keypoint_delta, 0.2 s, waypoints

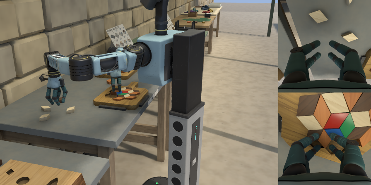R -146 617 1719, 0 100 0, 16 0 -99, 24, tips 18 -21 131, 19 20 131, -19 20 131, -19 -19 131. L -415 568 1399, 1 100 0, 38 -1 92, 21, tips 18 19 130, 19 -18 130, -19 -18 130, -19 18 130. Base. Camera 672, 0 35 94, 100 1 0

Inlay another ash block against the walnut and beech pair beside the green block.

R501475504499501508502501493t500497500i500504500m500504500r500496500 L478507503486500509513500490t500503501i500496501m500496501r500505501 B500500500
